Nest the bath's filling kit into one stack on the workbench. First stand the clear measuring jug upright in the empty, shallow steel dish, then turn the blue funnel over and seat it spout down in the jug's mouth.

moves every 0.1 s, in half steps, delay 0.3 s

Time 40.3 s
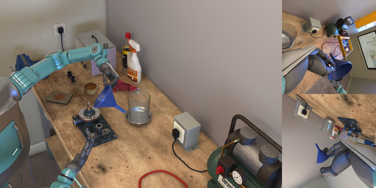C537 R452763510541415534512542590050t515514624i521579625m504579625e373767431 L468733575483502401423437512000t516463624i524451625m503451625e393747646

L533512577493476527500
L533512577493476527500
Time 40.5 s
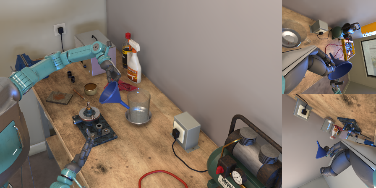C537 R451763510541415535512542590050t515514624i521579625m504579625e373767431 L472735583493498400429430506000t516463624i524451625m503451625e391748647

L531512577492474529500
L531512577492474529500t502479492i495513494
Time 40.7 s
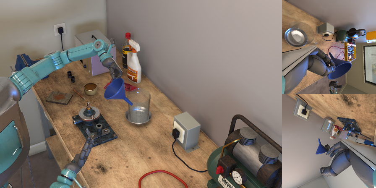C537 R451763510541415535512542590050t515514624i521579625m504579625e373767431 L476736592502494400437423503000t516463624i524451625m503451625e391747647

L533512577493476527500
L534518575493476527500
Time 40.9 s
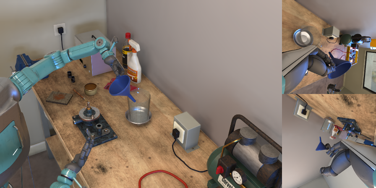C537 R452763510541415535512542590050t515514624i521579625m504579625e373767431 L480737600512492401445417500000t516463624i524451625m503451625e391747647

L531528570493474527500
L525544561493474527500
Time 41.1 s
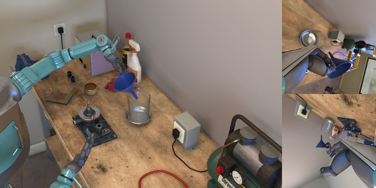C537 R451763510541415535512542590050t515514624i521579625m504579625e373767431 L483738608522491403454411498000t516463624i524452625m503451625e392746647

L520560549490474528500
L511574530490476528500e489502503
